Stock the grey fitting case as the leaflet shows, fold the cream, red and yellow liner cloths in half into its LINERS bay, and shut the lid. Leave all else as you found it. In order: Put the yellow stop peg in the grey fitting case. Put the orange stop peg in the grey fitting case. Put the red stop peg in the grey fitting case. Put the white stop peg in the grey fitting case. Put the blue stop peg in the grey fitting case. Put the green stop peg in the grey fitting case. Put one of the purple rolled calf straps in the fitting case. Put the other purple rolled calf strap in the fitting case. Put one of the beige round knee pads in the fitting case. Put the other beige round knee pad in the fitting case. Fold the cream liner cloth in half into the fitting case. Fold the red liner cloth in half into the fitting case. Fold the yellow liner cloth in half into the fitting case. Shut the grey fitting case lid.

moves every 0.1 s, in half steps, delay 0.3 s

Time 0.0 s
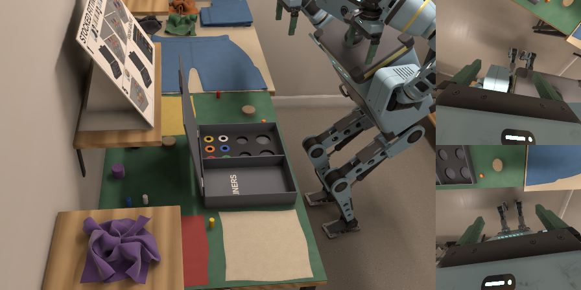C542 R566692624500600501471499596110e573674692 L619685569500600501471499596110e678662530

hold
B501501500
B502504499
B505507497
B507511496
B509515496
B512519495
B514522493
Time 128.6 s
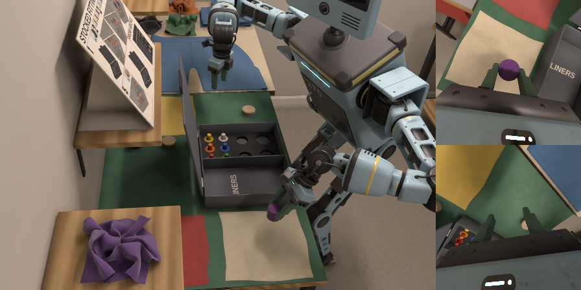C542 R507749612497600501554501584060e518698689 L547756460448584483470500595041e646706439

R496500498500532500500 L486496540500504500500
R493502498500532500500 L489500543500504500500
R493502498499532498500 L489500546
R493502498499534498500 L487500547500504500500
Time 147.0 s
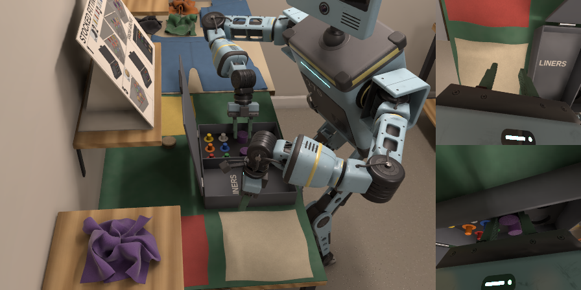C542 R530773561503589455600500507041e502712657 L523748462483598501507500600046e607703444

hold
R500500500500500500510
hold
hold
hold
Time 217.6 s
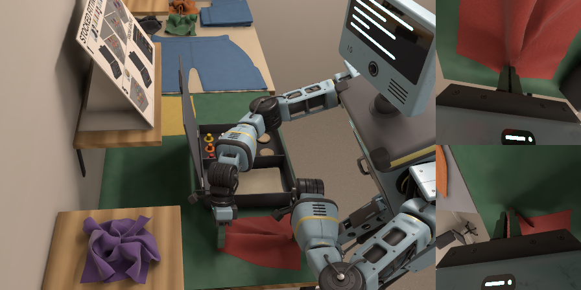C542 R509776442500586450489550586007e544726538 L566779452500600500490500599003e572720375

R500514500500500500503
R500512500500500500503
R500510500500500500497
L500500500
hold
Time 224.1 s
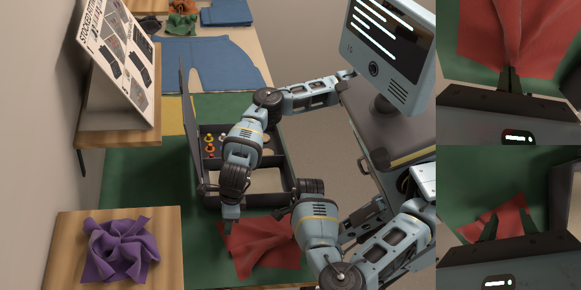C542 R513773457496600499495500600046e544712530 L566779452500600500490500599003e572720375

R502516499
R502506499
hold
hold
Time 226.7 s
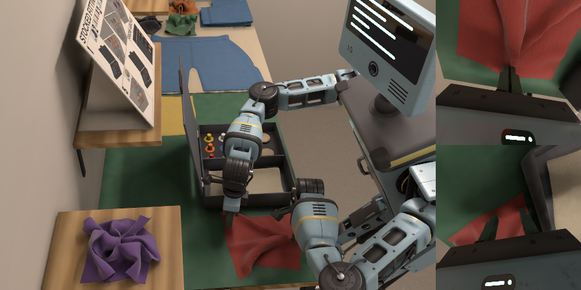C542 R516775467497600500511500599046e542714540 L566779452500600500490500599003e572720375

R509494445500482500500
R508504454500486500500
R506508464500488500500
R503506479
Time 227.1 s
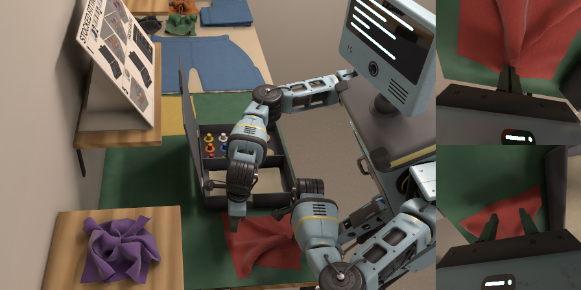C542 R519769455497600500499500600046e543710529 L566779452500600500490500599003e572720375

hold
R500500500
hold
hold
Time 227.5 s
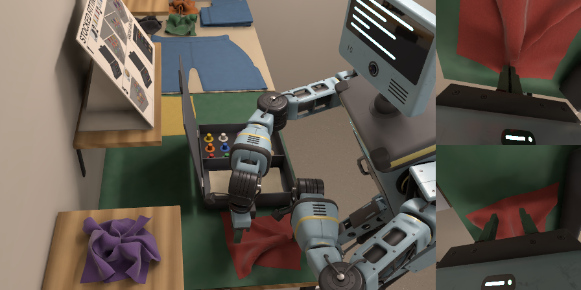C542 R520769447497600500490500599046e546711521 L566779452500600500490500599003e572720375

R500508500500498500497
R500518503
R500526503500496500500
R500530503
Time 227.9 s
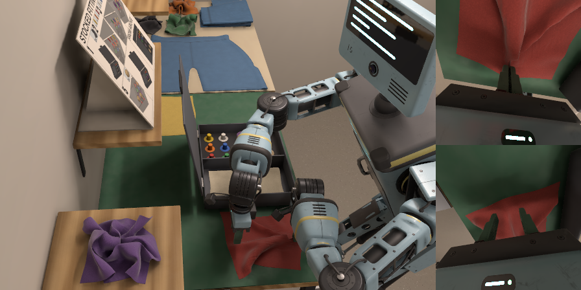C542 R520770447497600500490500599044e546711521 L566779452500600500490500599003e572720375

R501532502500496500500
R501530502500496500500
R501526502500496500500
R501520502
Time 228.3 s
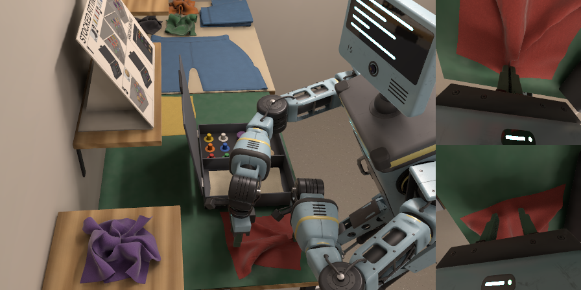C542 R520776448497600500487500599043e546713521 L566779452500600500490500599003e572720375

R500512500
hold
R498504501500500500497
R498504501500500500509
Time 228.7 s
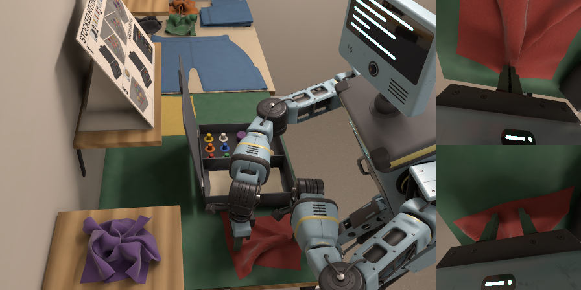C542 R520780448497600499485500599043e547716521 L566779452500600500490500599003e572720375

hold
hold
R498504501501500502497
hold
R500504500500500500497
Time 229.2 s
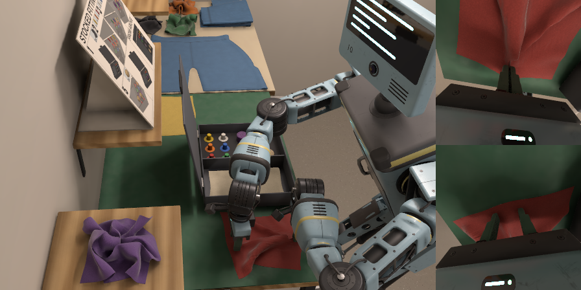C542 R520780448497600499485500599041e547716521 L566779452500600500490500599003e572720375

hold
R498504501500500500497
hold
R498504501500500500497
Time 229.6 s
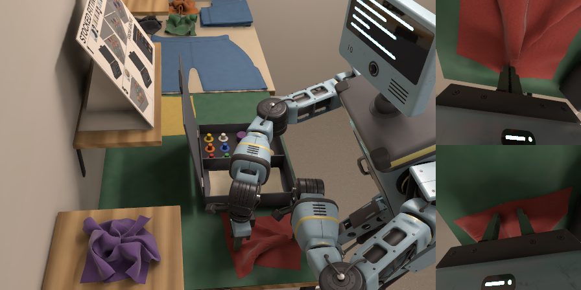C542 R520780448497600499485500599036e547716521 L566779452500600500490500599003e572720375

hold
R500504500500500500497
hold
R500504500501500502497
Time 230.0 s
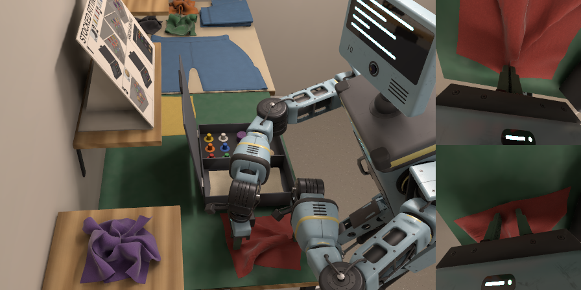C542 R520780448497600499485500599031e547716521 L566779452500600500490500599003e572720375

hold
R500504500500500500497
hold
R500504503500500500497
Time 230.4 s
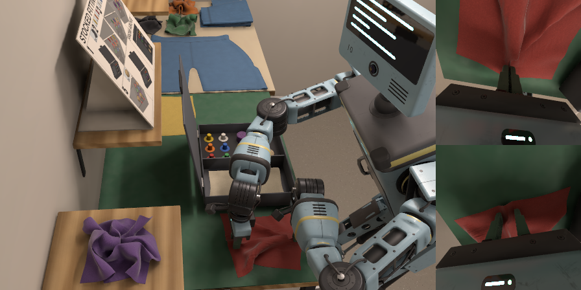C542 R520780448496600499485500599026e547716521 L566779452500600500490500599003e572720375

hold
R498504501500500500497
hold
R500504500502500499497
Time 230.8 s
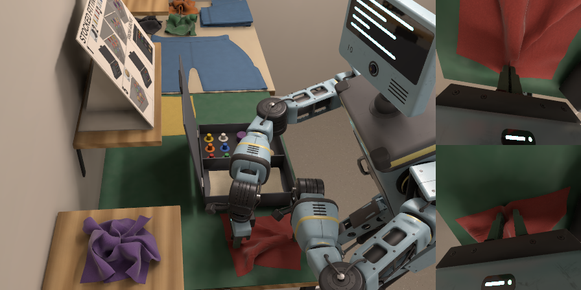C542 R520780448496600499484501599021e547716521 L566779452500600500490500599003e572720375

hold
R500504500500502500497
hold
R500504503500500500497
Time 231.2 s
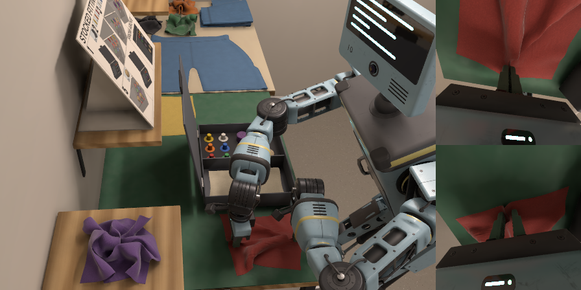C542 R520780448497600499484500599016e547716521 L566779452500600500490500599003e572720375

hold
R498504501501500502497
hold
R498504501500500500497
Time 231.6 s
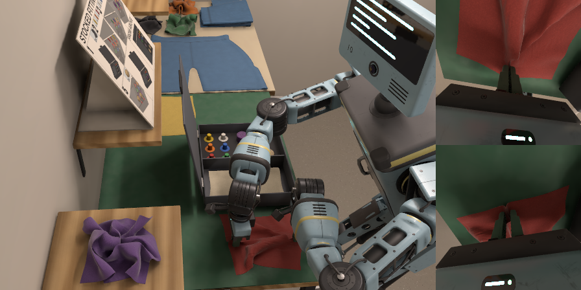C542 R520780448497600499485501599011e547716521 L566779452500600500490500599003e572720375

hold
hold
hold
hold
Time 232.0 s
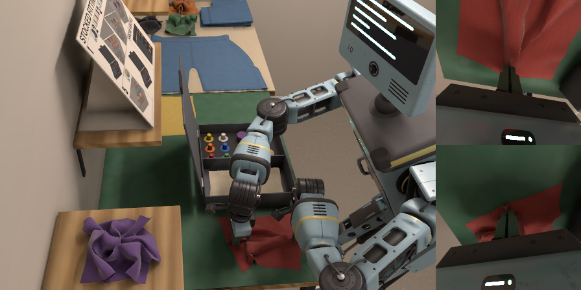C542 R520780448497600499484501599003e547716521 L566779452500600500490500599003e572720375

R498504501501500502508
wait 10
R500504503500500500504
hold
hold
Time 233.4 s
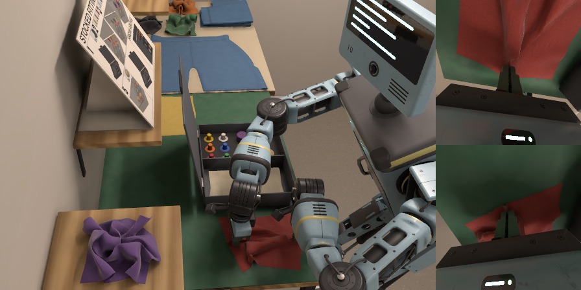C542 R520780448496600499484500599003e547716521 L566779452500600500490500599003e572720375

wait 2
R497494500502502499500 L500490500
R497484500 L500480500
R496472498 L498474501
R496468498500502500500 L498472501
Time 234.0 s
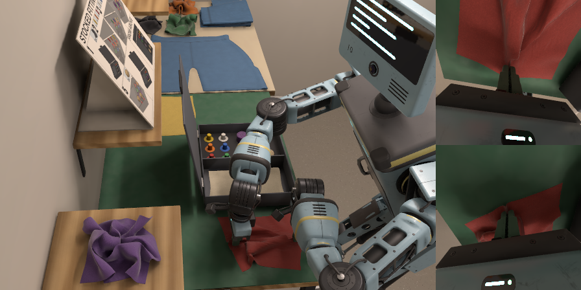C542 R520780448496600499484501599003e547716522 L566779452500600500490500599003e572720375

R493466498 L497466500
R493462498500502500500 L497464500e496474498
R493458498 L496460501e494470502
R493454501500502500500 L495458504
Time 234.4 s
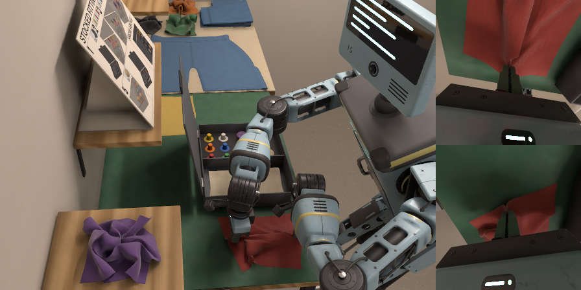C542 R520775448497600499486500599002e547714521 L566774452500600500490500599003e571717375

R491452502 L495456504
R491452502500502500500 L495454504
R491454502500502500500 L494454505
R491454502 L493456504
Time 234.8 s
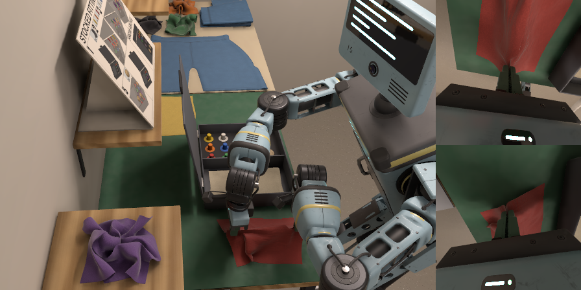C542 R518766447497600499487500599002e546709521 L565765452500600500490500599003e570712375

R493458504500502500500 L494460505
R493462504 L494464505
R494464505 L494468505
R494468505501502502500 L495472504
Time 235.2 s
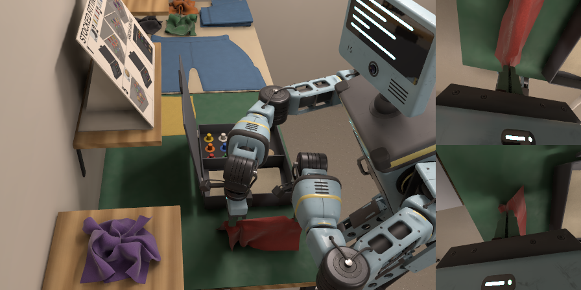C542 R516756448497600499488500599002e546703520 L564755453500600500490500599003e569706377

R494472505 L495474504
R495478504 L497478503
R496486501 L497486503
hold
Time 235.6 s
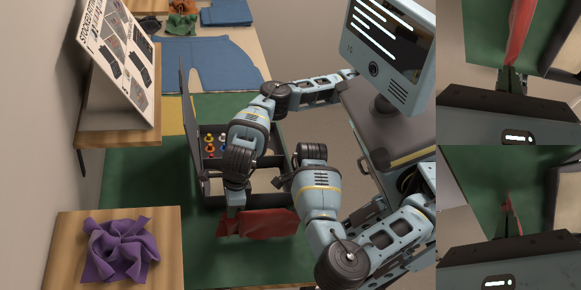C542 R515748449497600500489500599002e546699520 L562748454500600500490500599003e568702378

R500500500 L500500500
hold
hold
hold
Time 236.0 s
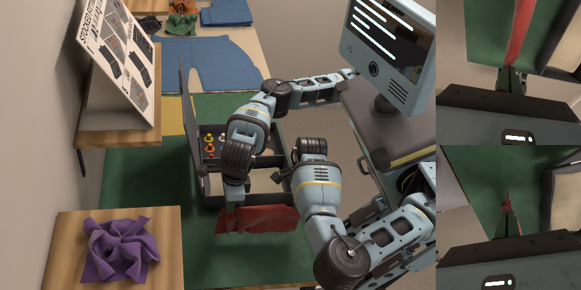C542 R514744449497600500490500599002e547697520 L562744455500600500490500599003e568700379

hold
hold
hold
hold
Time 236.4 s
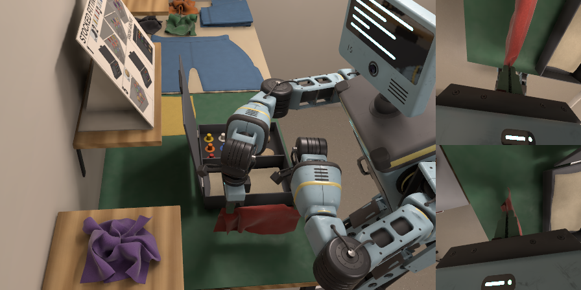C542 R514744450496600500490500599002e547697520 L562744454500600500490500599003e568700379

hold
hold
hold
hold
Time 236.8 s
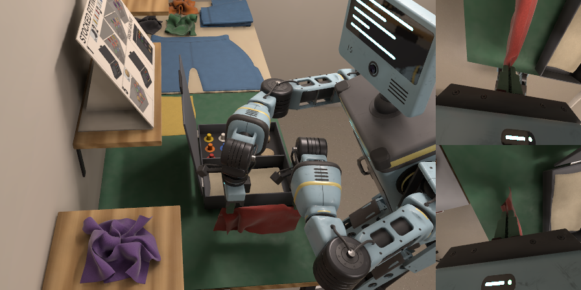C542 R514744450497600500490500599002e547697520 L562744454500600500490500599003e568700379

hold
hold
R497500515 L499500514
R496500529 L499500530e483490527
